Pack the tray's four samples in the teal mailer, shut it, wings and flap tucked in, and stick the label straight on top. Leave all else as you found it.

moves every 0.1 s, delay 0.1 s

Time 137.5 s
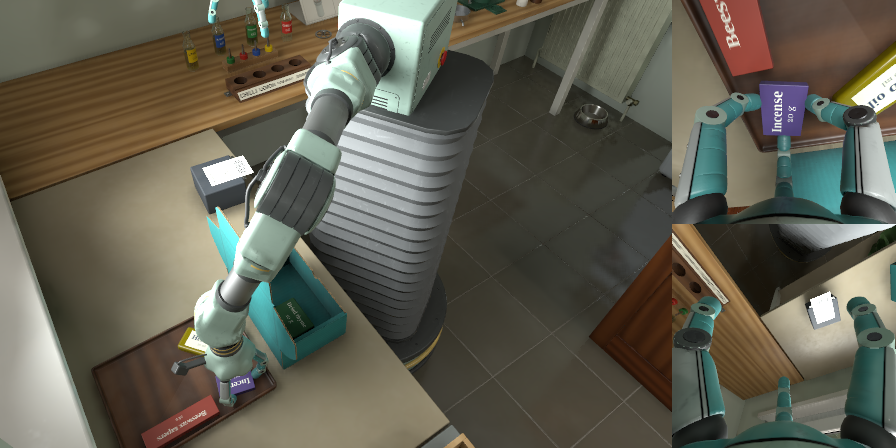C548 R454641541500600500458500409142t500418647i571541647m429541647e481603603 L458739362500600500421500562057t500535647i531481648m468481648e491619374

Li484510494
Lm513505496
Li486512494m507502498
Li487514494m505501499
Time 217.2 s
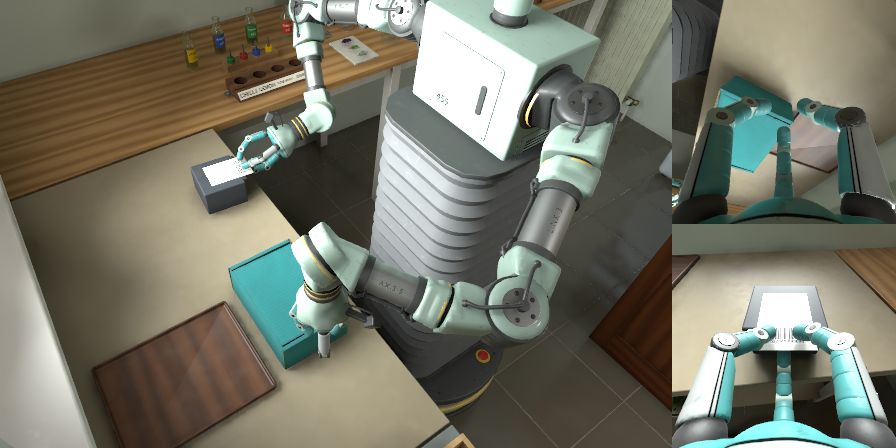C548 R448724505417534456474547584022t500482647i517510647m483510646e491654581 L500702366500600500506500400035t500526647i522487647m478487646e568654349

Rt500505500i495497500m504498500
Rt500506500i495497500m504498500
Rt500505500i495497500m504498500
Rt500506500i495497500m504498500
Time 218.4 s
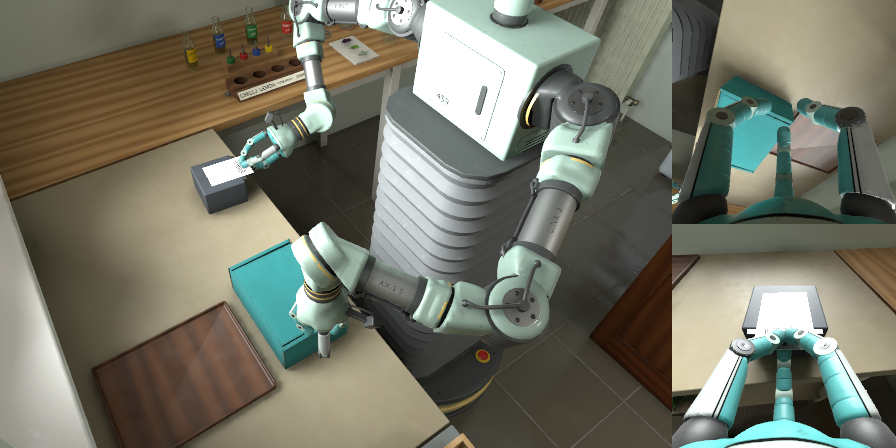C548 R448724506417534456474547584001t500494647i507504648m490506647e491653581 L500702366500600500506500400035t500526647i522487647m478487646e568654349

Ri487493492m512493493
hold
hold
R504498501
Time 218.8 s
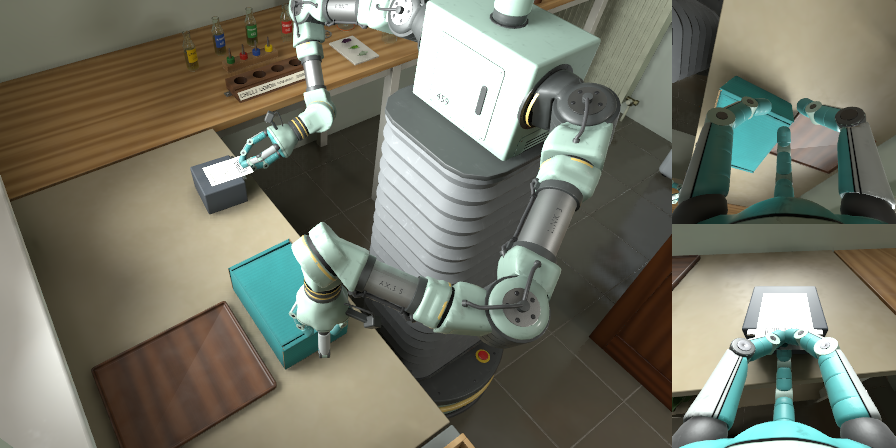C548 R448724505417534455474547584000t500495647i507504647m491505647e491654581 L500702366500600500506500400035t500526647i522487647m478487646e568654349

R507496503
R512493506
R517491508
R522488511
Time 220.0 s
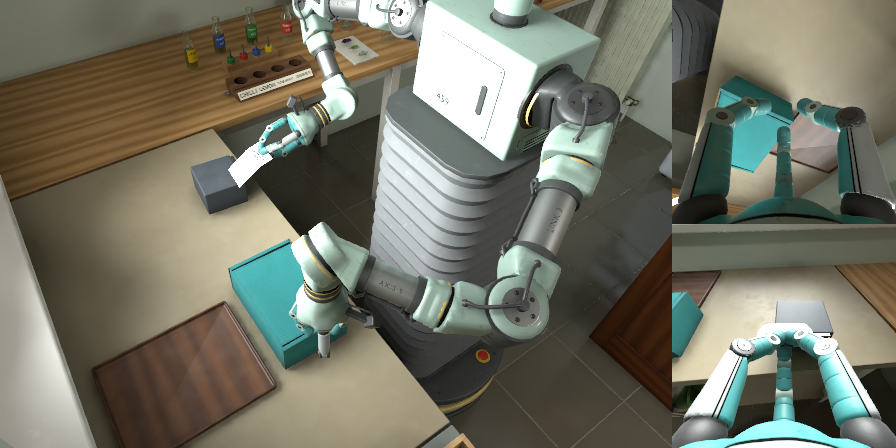C548 R463709500416530454471548583000t500495647i506504647m492505646e493651583 L500702366500600500506500400035t500526647i522487647m478487646e568654349

R514497428497498504500
R516495427
R517493427499498500500
R520490428501498498500
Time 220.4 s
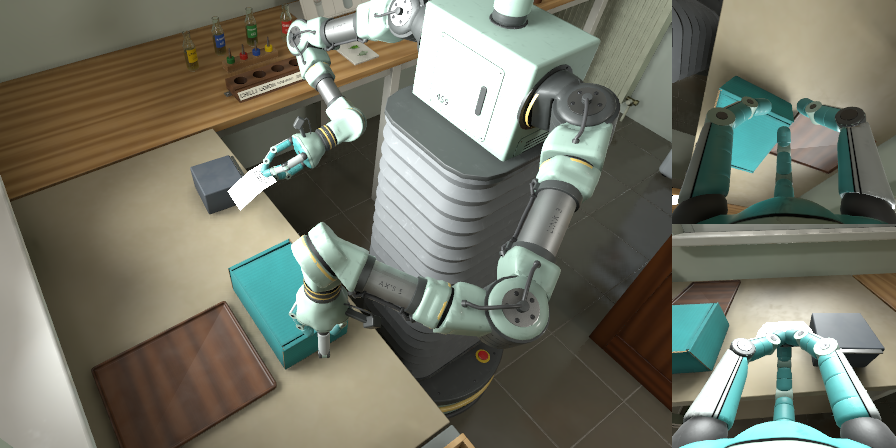C548 R467709478416525451468549581000t500495647i506504647m492505646e490670569 L500702366500600500506500400035t500526647i522487647m478487646e568654349

R521488429502498497500
R523487430503498495500e499543428
R524485431504498494500e503539424
R525484431505498492500e507535420
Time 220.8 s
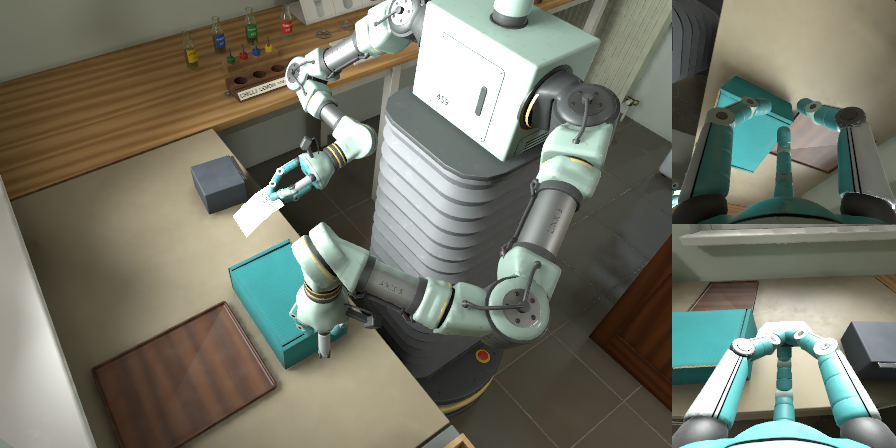C548 R473706456418529451468549581000t500495647i506504647m492505646e489686550 L500702366500600500506500400035t500526647i522487647m478487646e568654349

R526484432506498491500
R527484433507498490500
R527484434507498490500
R527485437507497490500
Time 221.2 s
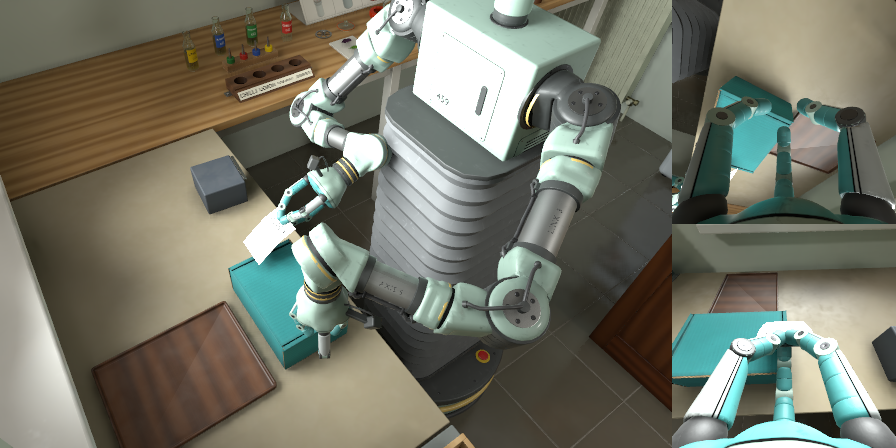C548 R480701434422540451471547584000t500495647i506504647m492505646e492697525 L500702366500600500506500400035t500526647i522487647m478487646e568654349

R525487442507498490500
R522489450506498491500
R519491459505498492500
R513494473
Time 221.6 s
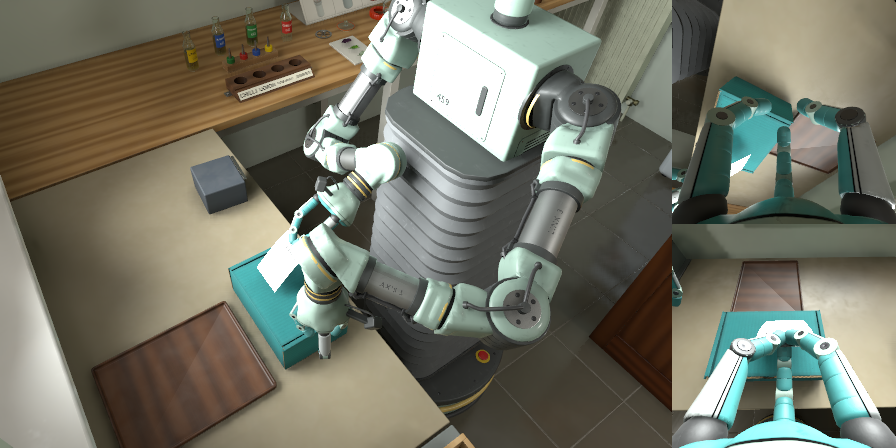C548 R488698416428551453474543587000t500495647i506504647m492505646e502702500 L500702366500600500506500400035t500526647i522487647m478487646e568654349

hold
hold
hold
hold
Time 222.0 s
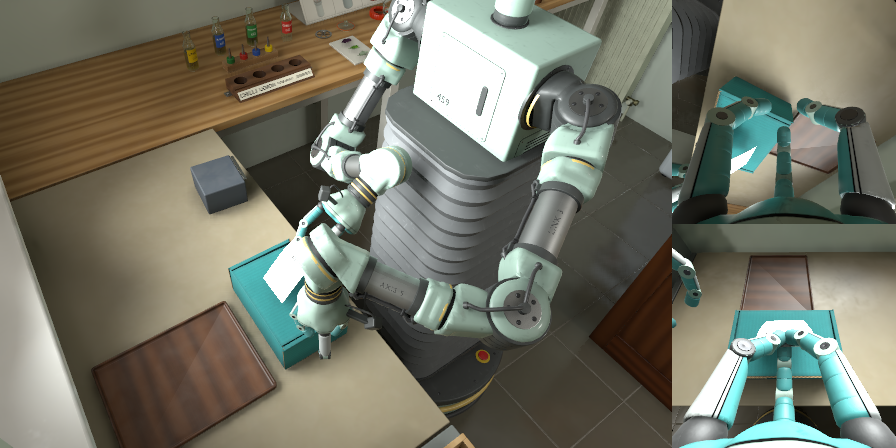C548 R490697411430554453475542587000t500495647i506504647m492505646e506703492 L500702366500600500506500400035t500526647i522487647m478487646e568654349

hold
hold
R500498502
hold
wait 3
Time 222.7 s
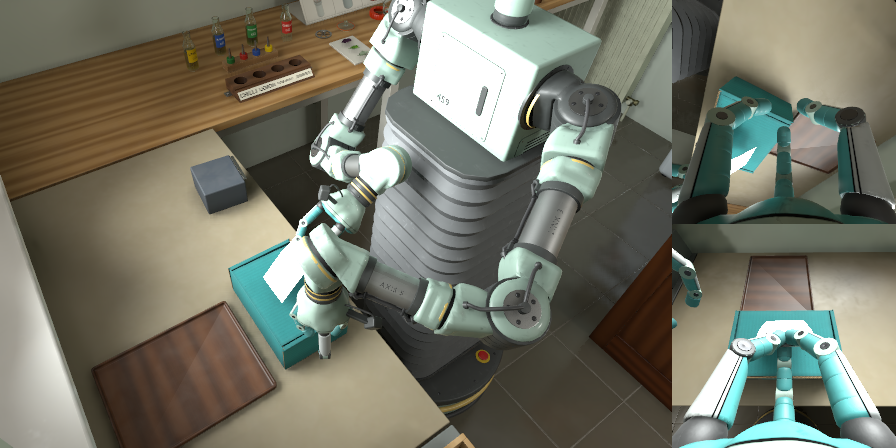C548 R490697411430554453474542587000t500495647i506504647m492505646e506703492 L500702366500600500506500400035t500526647i522487647m478487646e568654349

R500510500502501497500
R500521500503502495500
R500533499505502492500
R500538499506502491500
R500538500506501491500
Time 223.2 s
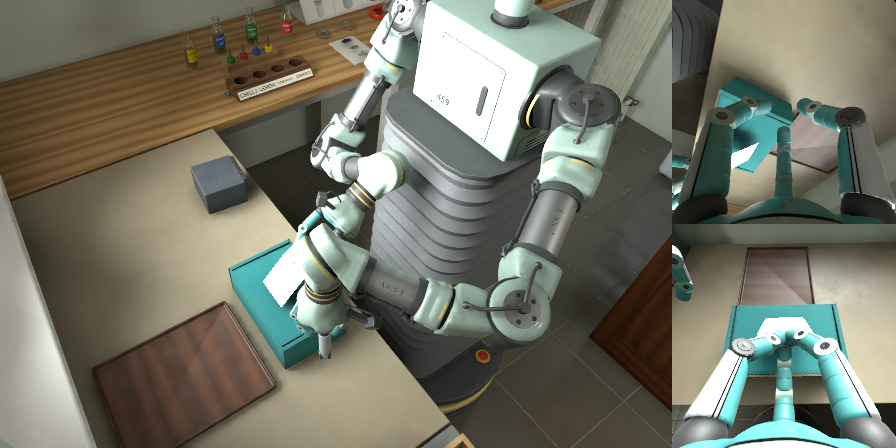C548 R490702411432558456477541588000t500495647i506504647m492505646e506703493 L500702366500600500506500400035t500526647i522487647m478487646e568654349

R500535501504501493500
R501529501503500495500
R501523502
R500514501
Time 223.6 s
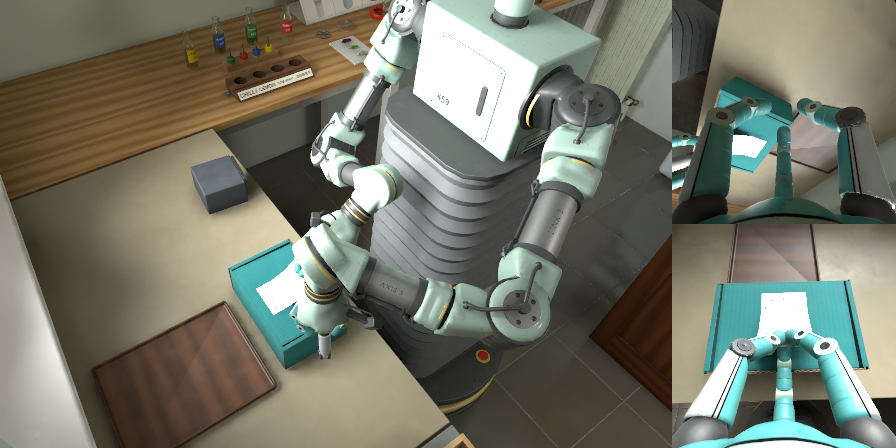C548 R490714410436566460482538591000t500495647i506504647m492505646e506704495 L500702366500600500506500400035t500526647i522487647m478487646e568654349

hold
Ri490494494
R500500501t500509495i489493493m509494495
Rt500510495i488492492m510493494
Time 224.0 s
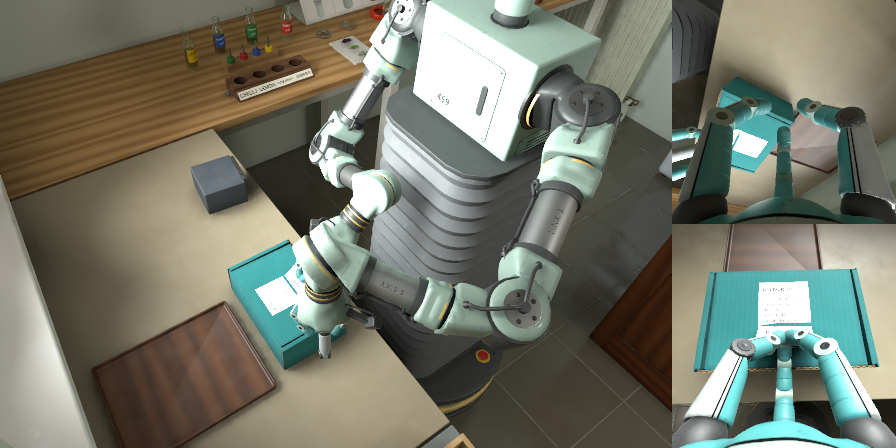C548 R490718410437567460482537591000t500495647i506504647m492505646e505703496 L500702366500600500506500400035t500526647i522487647m478487646e568654349

hold
L499499503
L493499511
L486499522e480504513
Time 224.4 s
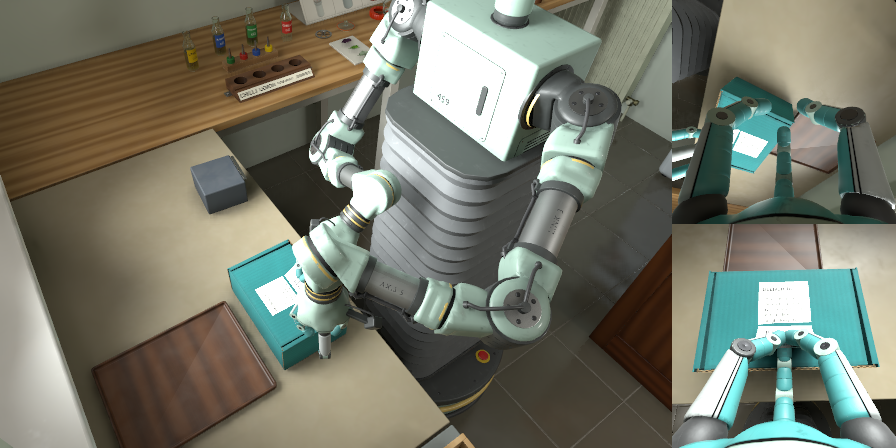C548 R490718410437567460482537591000t500495647i506504647m492505646e505703496 L500702366500600500506500400035t500526647i522487647m478487646e568654349

L475500536
L467502548
L461506556
L458509560
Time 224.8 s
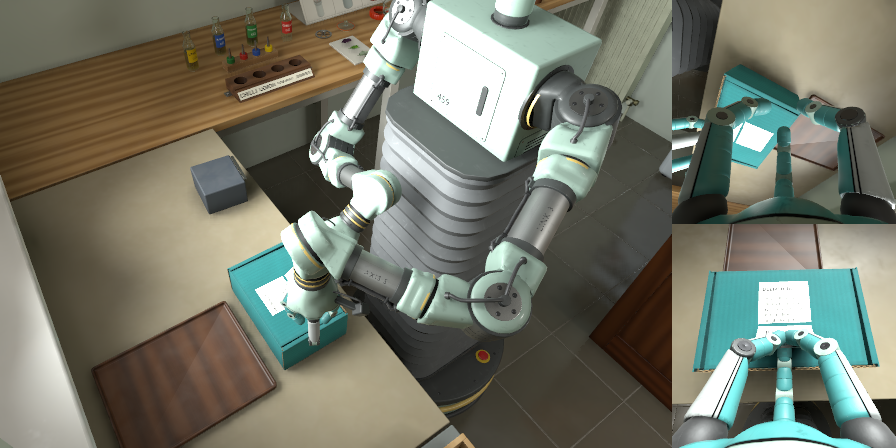C548 R490718410437567460482537591000t500495647i506504647m492505646e505704496 L494703374500600500506500400035t500526647i522487647m478487646e561654354

L459515559
L462520555e460516549
Rm511493494 L470527545
L478531534
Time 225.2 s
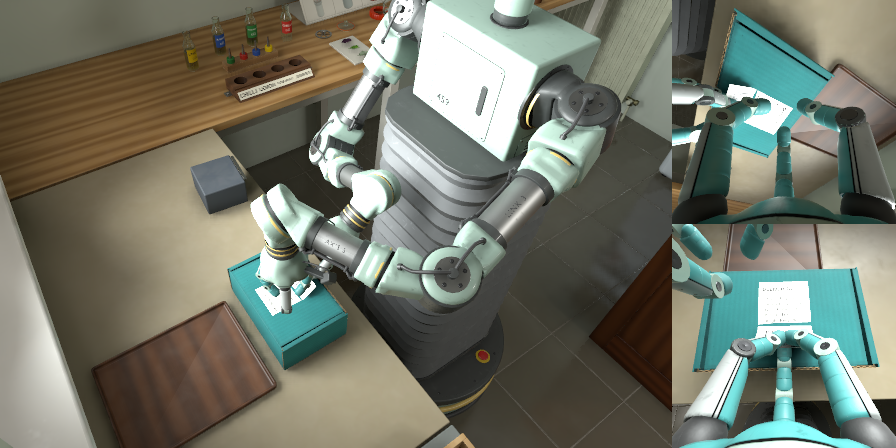C548 R490718411437567460482537591000t500495647i506504647m492505646e505704496 L481707392501600500506500400035t500526647i522487647m478487646e546656367

L488531521
L494528511
L499522505
L500516502
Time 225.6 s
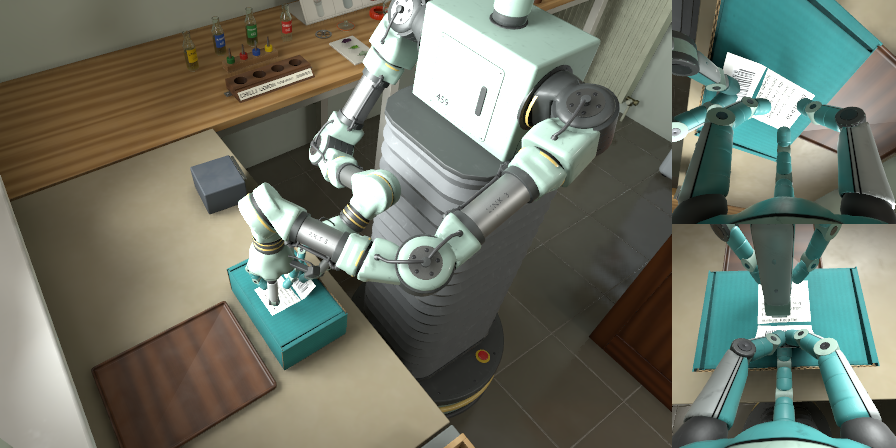C548 R490718411437567460482537591000t500495647i506504647m492505647e505704496 L476717400501600500506500400035t500526647i522487647m478487646e542663377

Rt500509495i490493493m509494494 L501511501
Ri489492493m510494494 L501507500
Rt500507496i491494494m507495495 L502507501m500500501
hold
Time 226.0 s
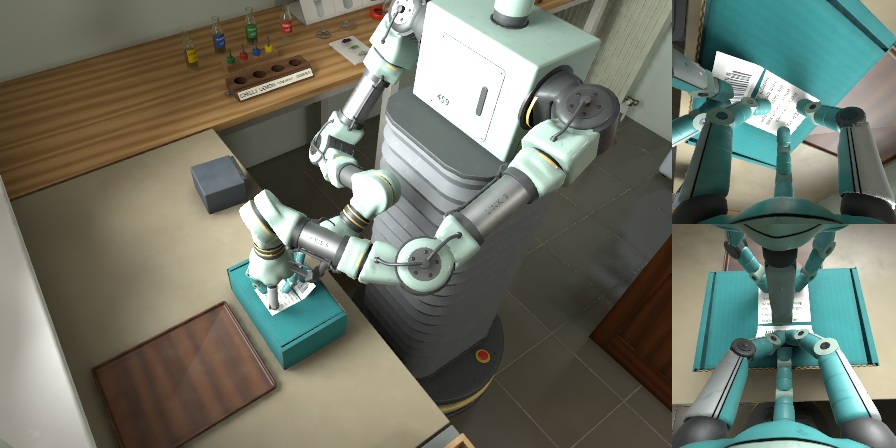C548 R490718411437567460482537591000t500495647i506504647m492505647e505704496 L475720401500600499506499400035t500525646i522487647m478487646e542665378

hold
Ri491494495
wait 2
R499497500t500504498i495497497m504497498 Lt500501501
R498495499t500501500i500500499m501500500 Lm499500502
R497494498t500499500i501501500m499501500 Lt500502501
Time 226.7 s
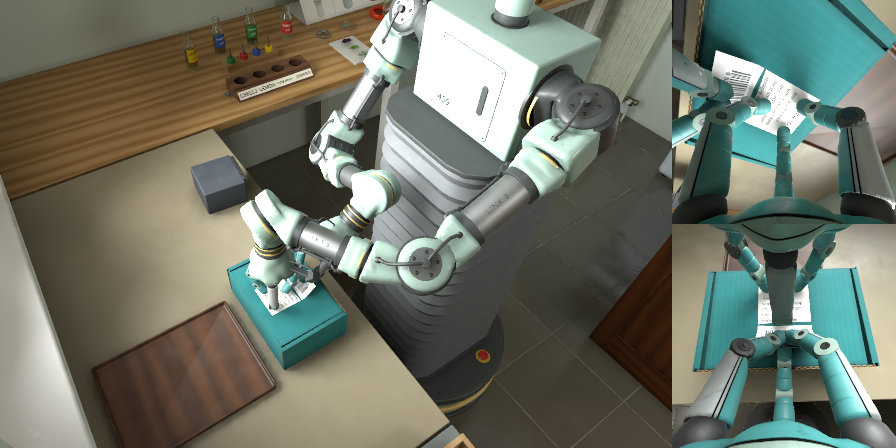C548 R490718411437567460482537591000t500495647i506505647m492505646e505704496 L475720401499600499506499400034t500525646i522487646m478487646e542665378

R497494498t500497500i502501500m498501500
R499496499t500496500i503501500m497502500
R503497502t500491500i506503500m493504500 Lm498500502
R507498504t500490499i507503499m491505499
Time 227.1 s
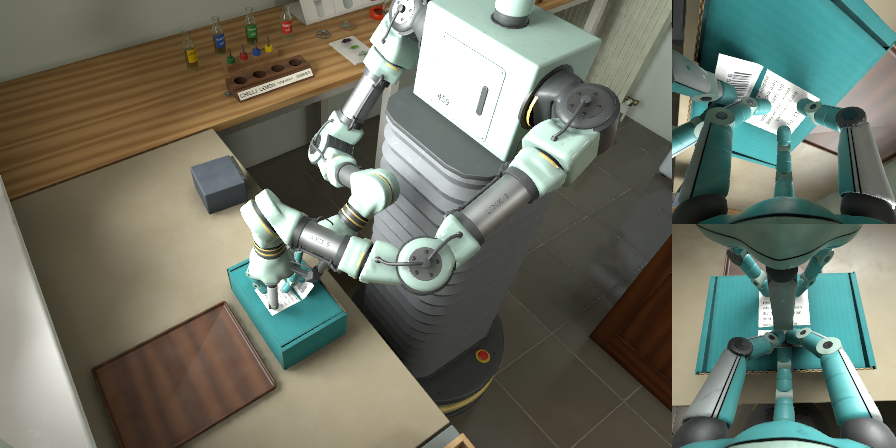C548 R489717410437567460482537591005t500492647i508506647m489507647e505703495 L475720401499600499506499400034t500525646i522487647m479488646e542665378

R510498506m491505499 Lm497499502
R513498508t500496500m495503498
R516497510
R518497511 Lm494499502
